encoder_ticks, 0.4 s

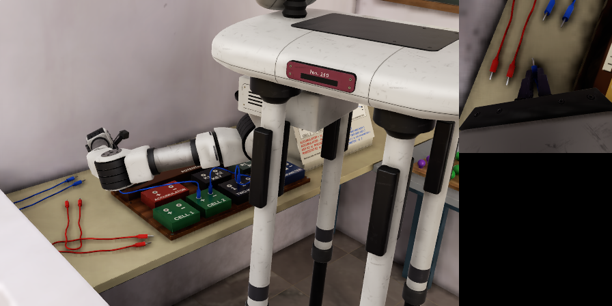R joints -48 77 99 84 78 50 43, 845 -82 816, 20 -56 -80, -94 -34 0, 10. Torso joints 673. Base. Camera -440 1020 1676, 55 -72 -42, -79 -61 3
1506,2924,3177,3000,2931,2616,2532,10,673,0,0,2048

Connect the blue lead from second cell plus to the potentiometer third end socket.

1572,3040,3153,2983,2887,2784,2579,0,673,0,0,2048
